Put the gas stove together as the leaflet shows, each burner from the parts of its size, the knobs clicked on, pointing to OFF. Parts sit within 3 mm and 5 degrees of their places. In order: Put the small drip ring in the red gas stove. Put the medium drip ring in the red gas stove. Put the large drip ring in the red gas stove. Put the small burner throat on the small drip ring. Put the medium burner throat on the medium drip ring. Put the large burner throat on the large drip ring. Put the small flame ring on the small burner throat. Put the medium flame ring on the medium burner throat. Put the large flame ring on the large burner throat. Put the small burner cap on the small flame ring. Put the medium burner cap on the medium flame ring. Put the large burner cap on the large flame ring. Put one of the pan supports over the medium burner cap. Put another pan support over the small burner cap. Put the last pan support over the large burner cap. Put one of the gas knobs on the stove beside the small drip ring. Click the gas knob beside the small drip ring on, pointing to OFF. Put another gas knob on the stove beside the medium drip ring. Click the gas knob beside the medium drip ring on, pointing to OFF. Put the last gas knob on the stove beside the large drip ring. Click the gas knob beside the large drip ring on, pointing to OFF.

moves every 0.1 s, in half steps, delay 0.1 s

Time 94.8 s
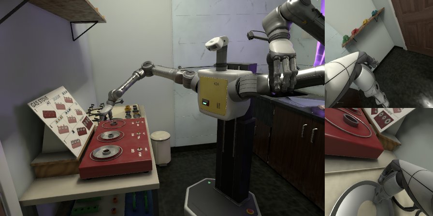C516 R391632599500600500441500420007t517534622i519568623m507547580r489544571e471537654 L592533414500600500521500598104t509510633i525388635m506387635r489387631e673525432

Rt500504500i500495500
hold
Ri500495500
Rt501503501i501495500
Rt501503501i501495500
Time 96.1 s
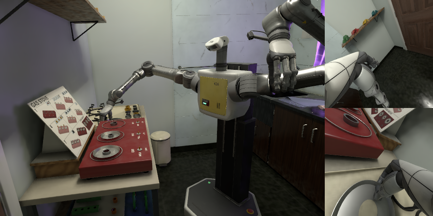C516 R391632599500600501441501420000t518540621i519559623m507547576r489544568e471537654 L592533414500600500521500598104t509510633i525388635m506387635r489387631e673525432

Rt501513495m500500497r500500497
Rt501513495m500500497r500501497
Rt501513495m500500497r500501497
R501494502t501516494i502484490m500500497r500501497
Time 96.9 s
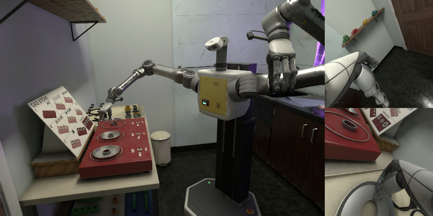C516 R391624599500600501441501420000t518542621i520556622m507548569r489546561e473533656 L592533414500600500521500598104t509510633i525388635m506387635r489387631e673525432

R509396481498502501500t504532482i506473479
R515398459498504501500t504532481
R523410433500506500500t504531481
R530428413500508500500t504531481
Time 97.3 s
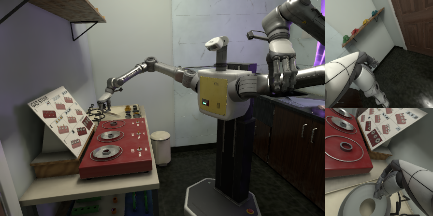C516 R394602589500600500438500422000t518543622i520556622m507548568r489546561e478528658 L592533414500600500521500598104t509510633i525388635m506387635r489387631e673525432

R536446397499508498500t504531481e487480475
R536458394499508498500t504531481e481480467
R537464391500508500500t504531480
R538470393500508500500t504531480
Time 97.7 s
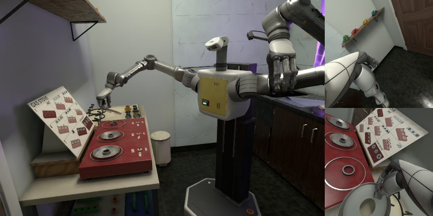C516 R400595570500600500434500425000t518543622i520556622m507548568r489546561e475524653 L592533414500600500521500598104t509510633i525388635m506387635r489387631e673525432

R536476397500508500500t504531480
R533482403498506501500t504531480
R530492419498506501500t504531480e473494453
R526502434t504531480e477492455
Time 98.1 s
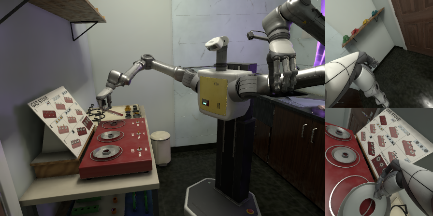C516 R407591548499600500430500429000t518543622i520556622m507548568r489546561e469523644 L592533414500600500521500598104t509510633i525388635m506387635r489387631e673525432

R515514457499502498500t504531480e481502467
R509520476t504531480i506474480e485510479
R504518492t504531480e492508489
R503508500t504531480
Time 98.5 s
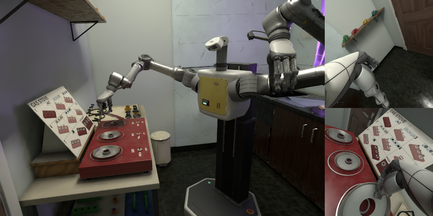C516 R409595544500600500430500429000t518543622i520556622m507548568r489546561e466523639 L592533414500600500521500598104t509510633i525388635m506387635r489387631e673525432

R502502503t504531480
Rt504531480
Rt504531480
Rt504531480
Rt504531479
Rt504531479
Rt504531479
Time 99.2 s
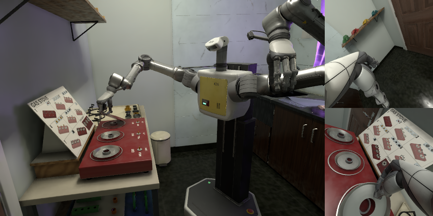C516 R409596544500600500430500429000t518543622i520556622m507548568r489546561e466523639 L592533414500600500521500598104t509510633i525388635m506387635r489387631e673525432

Rt504531479
Rt504531479
Rt504531479
Rt504531479
Rt504531479
R501504502t503527483i505477485r500500499
R501512502t503523486i504482489m500500499
R499520498t502520488i503484491
R496522495t502518489i503486492
R495524494t501516490i502487493
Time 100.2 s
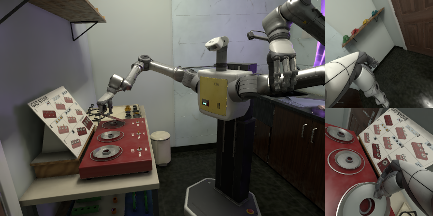C516 R409599543500600500430500429000t518543622i520556622m507548567r489546560e465525638 L592533414500600500521500598104t509510633i525388635m506387635r489387631e673525432

R494526492t501515491i502489494
R494524492t501515493i501489495
R494522492t501514493
R494518492t501513494i500489494
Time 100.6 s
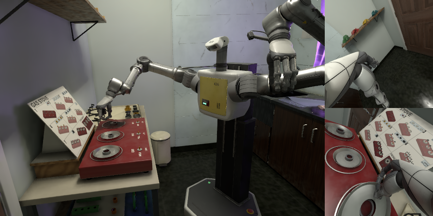C516 R407604541501600500430501429000t519543621i519557624m507548567r489546560e463527635 L592533414500600500521500598104t509510633i525388635m506387635r489387631e673525432

R494518492t501513494
R495514494t501513494
R498510494t501513494
R499508496t501513494i502489494
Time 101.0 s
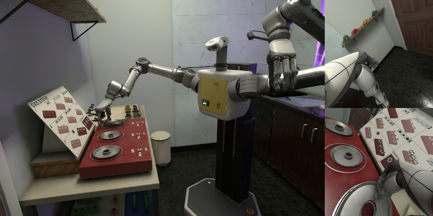C516 R406608540501600500430501429000t518542621i519557624m507548567r489546560e462529634 L592533414499600500521500598104t509510633i525388635m506387635r489387631e673525432

R499506496t501514494
R498508497t501514494
R498510497t501514494
R500512497t501514494
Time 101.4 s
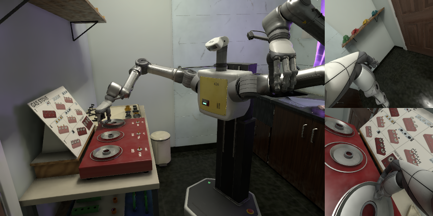C516 R406610540501600500430501429000t518542621i519558624m507548567r489546560e461531633 L592533414499600500521500598104t509510633i525388635m506387635r489387631e673525432

R500514497t501514494
R502512499t501514495
R503508500t501514495
R503504500t501513495i503488493
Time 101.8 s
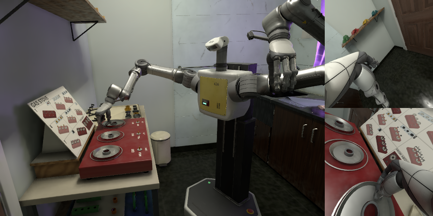C516 R405613539500600500430501429000t518542621i519558625m507548567r489546560e460532633 L592533414500600500521500598104t509510633i525388635m506387635r489387631e673525432

Rt501513494
Rt501513494i502488492
Rt500512496
Rt500512496
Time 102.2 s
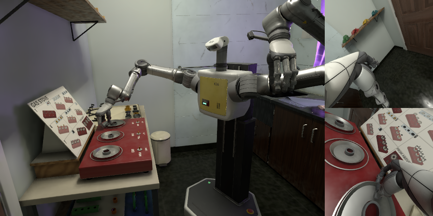C516 R406613539500600500430500429000t519543620i521558625m507548567r489546560e460532633 L592533414500600500521500598104t509510633i525388635m506387635r489387631e673525432

Rt500506498i500493496
Rt500500499i503499500
R501496502t500499500i503500500
Rt500499500
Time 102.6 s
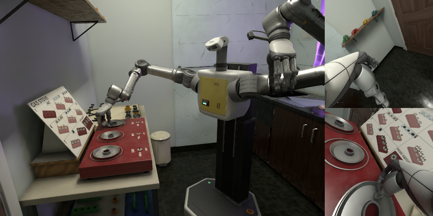C516 R406613539500600500430500429000t518542620i522559625m507548567r489546560e460532633 L592533414500600500521500598104t509510633i525388635m506387635r489387631e673525432

R501496502t500499500i501501500
R501496502t500498500i501502500m500500501r500500501
Rt499494501i500506500m500499502r500499502
R501496502t498492501i498510499m500499506r500499505
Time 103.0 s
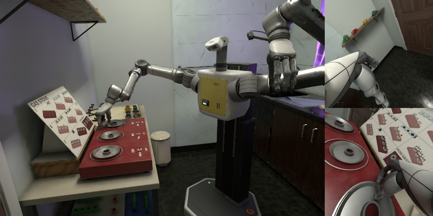C516 R406613539500600500430500429000t518539620i524561625m507548568r489546561e460532633 L592533414500600500521500598104t509510633i525388635m506387635r489387631e673525432

Rt499493502i497507499m500498508r500497507
Rt499497501i496503499m500499508r500498507
Rm499500507r500499506
R501488502i498500500r500500504
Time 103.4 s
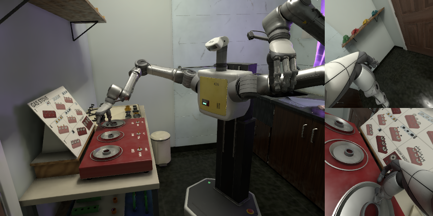C516 R406613539500600500430500429008t517533622i520568624m507546576r489543568e461532633 L592533414500600500521500598104t509510633i525388635m506387635r489387631e673525432

R501470502i499500500e504480499
R507448502e508470501
R514432502e513466508
R526434505e515470514
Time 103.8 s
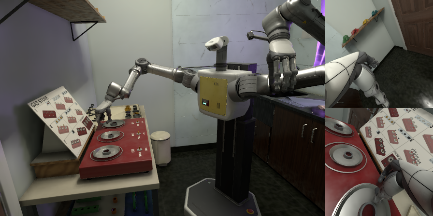C516 R406604539500600500430500429008t517533622i519568624m506547579r489543571e462527634 L592533414500600500521500598104t509510633i525388635m506387635r489387631e673525432

R540448508m500500501
R548466507
R545478507
R532488506
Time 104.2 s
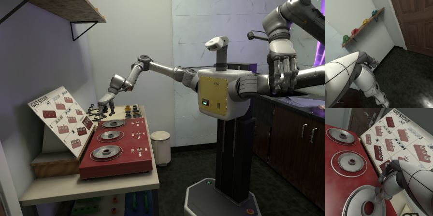C516 R414596540500600500430500429008t517533622i519568624m506547580r489543571e466524639 L592533414500600500521500598104t509510633i525388635m506387635r489387631e673525432

hold
R504498502
hold
hold
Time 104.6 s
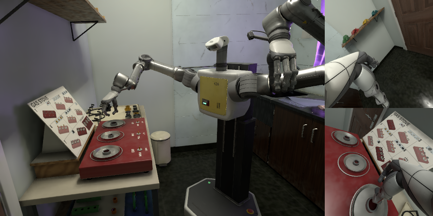C516 R417595541500600500430500429008t517533622i519568624m506547580r489543571e466523640 L592533414500600500521500598104t509510633i525388635m506387635r489387631e673525432

Rt500500502i499501502
Rt498493507i499511508m500501512
Rt495477513i500526512m499511534
Rt493464510i503536508m498542550
Rt494466504i507530503m500561541
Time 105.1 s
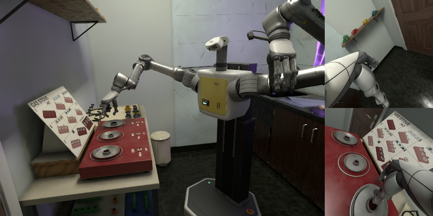C516 R417595541500600500430500429047t512513635i518594636m505558615r489543571e466523640 L592533414500600500521500598104t509510633i525388635m506387635r489387631e673525432

Rm501546521
Rt499490498i505507499m502528503
Rm501512500
hold
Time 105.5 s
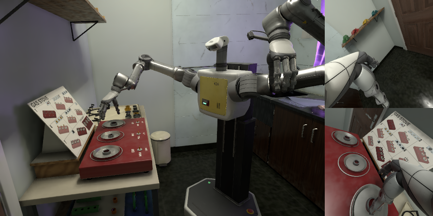C516 R417595541500600500430500429102t509491633i525612635m506607635r489543571e466523640 L592533414500600500521500598104t509510633i525388635m506387635r489387631e673525432

B501502496
B504509484
B508518466
B512526450
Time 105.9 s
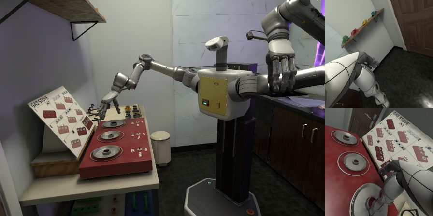C516 R416595544500600500428500431104t509490633i526612635m507612636r489543571e471523642 L588532413499600500524500597104t509510633i525388635m506387635r489387631e668525425

B515532438
B517536432
R503498500 B517536430
B516533436
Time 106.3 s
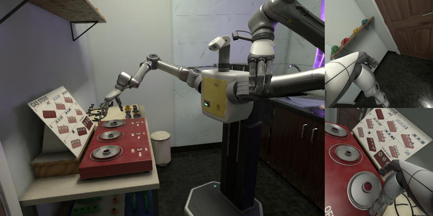C516 R418595561500600500417500445104t509490633i526612635m507612636r489543571e489523649 L564533401500600500540500591104t509510633i525388635m506387635r489387631e643525400

B513528445
B510521460
B505511478
hold
